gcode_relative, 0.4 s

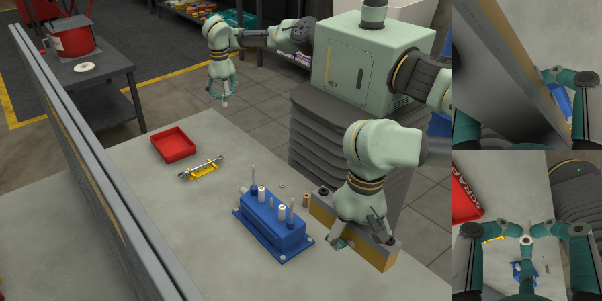R 319 -331 161, 2 10 -100, -67 74 6, 13, tips 0 -15 131, 12 7 131, -12 6 132. L 465 352 185, 3 0 -100, 100 0 3, 27, tips 0 22 133, 18 -11 133, -19 -11 133. Base. Camera 893 621 777, -40 -69 -60, -83 55 -7

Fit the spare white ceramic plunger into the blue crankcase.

T1 G91 G1 X0.8 Y2.7 Z0.9 A-0.5 B0.2 C-0.6 S0.2
T2 G91 G1 X0.0 Y0.0 Z0.0 A0.0 B0.0 C0.0 S12.1
